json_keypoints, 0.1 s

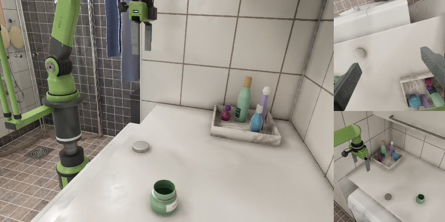R 391 -56 284, 0 0 -100, 0 100 0, 104. Camera 661 -766 376, -22 90 -39, 97 26 5
{"arm": {"points": [391.3, -55.6, 404.0, 391.4, -117.6, 284.0, 391.4, 6.4, 284.0]}}

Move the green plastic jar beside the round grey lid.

{}
